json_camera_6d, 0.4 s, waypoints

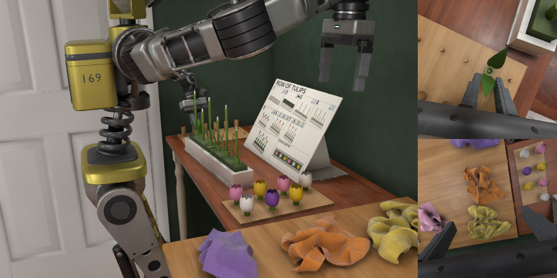R 271 -120 840, -4 96 28, -29 -28 91, 110. L -44 -51 1747, 22 97 -5, -87 18 -45, 23. Base. Camera 546, -4 -95 -31
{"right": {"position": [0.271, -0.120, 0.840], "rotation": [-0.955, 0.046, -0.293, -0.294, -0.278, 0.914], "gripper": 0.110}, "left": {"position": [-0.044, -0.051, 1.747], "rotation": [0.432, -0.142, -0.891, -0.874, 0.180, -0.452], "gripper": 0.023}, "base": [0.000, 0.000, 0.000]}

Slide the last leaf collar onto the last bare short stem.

{"right": {"position": [0.271, -0.120, 0.841], "rotation": [-0.955, 0.046, -0.293, -0.294, -0.278, 0.914], "gripper": 0.110}, "left": {"position": [-0.045, -0.065, 1.742], "rotation": [0.427, -0.142, -0.893, -0.877, 0.178, -0.447], "gripper": 0.000}, "base": [0.000, 0.000, 0.000]}
